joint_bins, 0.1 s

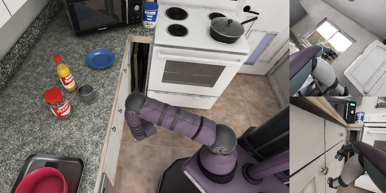R joints 58 62 -15 110 38 -76 47, 125 -719 588, 22 -68 -70, -64 -64 42, 62, tips 15 3 140, 24 80 140, 6 81 140, -9 32 70, -22 32 63. L joints -92 -30 -53 119 -3 -11 43, 536 54 1343, 22 -97 10, -92 -24 -30, 114, tips 15 24 137, 21 -109 141, 4 -109 141, -13 -110 136, -28 -111 118. Torso joints 549. Camera 484 -218 1632, -42 -41 -81, -76 65 6

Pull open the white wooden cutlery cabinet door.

129 131 128 120 128 131 126 117 128 128 128 128 128 128 128 128 128 128 128 128 128 128 128 128 128 128 128 128 128 128 255 128 128 128 128 128 128 128 128 128 128 128 128 128 128 128 128
